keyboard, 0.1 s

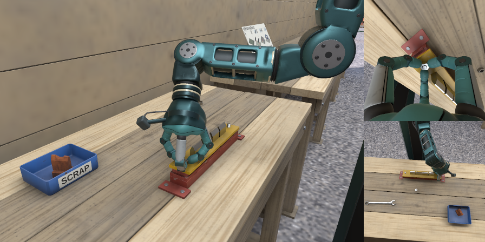R 8 343 537, 0 100 0, 17 0 99, 15, tips 0 -15 136, 14 8 135, -14 8 136. Base. Camera 389, 0 40 92, 100 -1 0

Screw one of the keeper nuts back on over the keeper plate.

> f1 q1 x15
